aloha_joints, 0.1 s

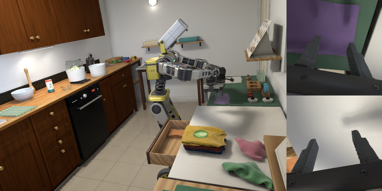R joints 86 55 -100 113 82 -78 -25, 398 -225 897, 1 0 -100, 99 -10 1, 60. L joints 69 1 -80 65 67 -91 48, 476 -35 857, -1 2 -100, -25 -97 -2, 47. Torso joints 426. Base. Camera 364 -1817 1501, -28 91 -31, 96 25 -14
[1.207, 0.019, -1.403, 1.142, 1.174, -1.580, 0.840, 0.43, 1.509, 0.967, -1.752, 1.980, 1.439, -1.369, -0.441, 0.54, 0.426, 0.000, 0.000, 0.000]

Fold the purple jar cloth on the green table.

[1.201, -0.013, -1.402, 1.111, 1.156, -1.572, 0.902, 0.43, 1.509, 0.968, -1.752, 1.980, 1.439, -1.368, -0.441, 0.54, 0.426, 0.000, 0.000, 0.000]
